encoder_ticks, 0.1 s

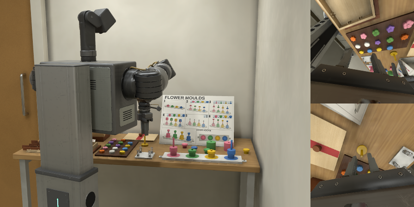R joints 95 -12 -119 59 -66 20 19, 580 21 78, 0 0 -100, -59 -81 0, 31. L joints 88 49 -90 124 -67 12 59, 408 192 144, -14 -42 -90, 95 -31 0, 54. Torso joints 732. Base. Camera -1122 -853 574, 89 42 -17, 43 -90 -1
3134,1916,693,2720,1295,2270,2269,31,3047,2602,1024,3458,1281,2182,2724,54,732,0,0,2048

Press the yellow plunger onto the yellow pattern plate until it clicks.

3094,1904,671,2681,1317,2259,2255,31,3047,2602,1024,3459,1281,2182,2725,54,732,0,0,2048
